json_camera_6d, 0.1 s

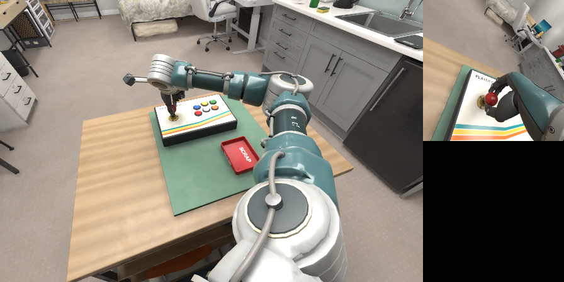R -149 -124 718, 1 68 73, -6 -73 68, 27, tips 16 25 124, 24 67 125, 7 67 125, -10 40 59, -21 40 53. Head -56 47. Camera 558, 0 -68 -74
{"arm": {"position": [-0.149, -0.124, 0.718], "rotation": [-0.998, 0.049, -0.036, -0.060, -0.732, 0.678], "gripper": 0.027, "thumb": [0.016, 0.025, 0.124], "index": [0.024, 0.067, 0.125], "middle": [0.007, 0.067, 0.125], "ring": [-0.010, 0.040, 0.059], "little": [-0.021, 0.040, 0.053]}, "head": [-0.985, 0.824]}

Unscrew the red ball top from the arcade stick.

{"arm": {"position": [-0.150, -0.125, 0.718], "rotation": [-0.864, 0.369, -0.342, -0.503, -0.634, 0.588], "gripper": 0.012, "thumb": [0.016, 0.043, 0.119], "index": [0.023, 0.058, 0.123], "middle": [0.006, 0.059, 0.122], "ring": [-0.010, 0.040, 0.057], "little": [-0.021, 0.040, 0.053]}, "head": [-0.985, 0.824]}
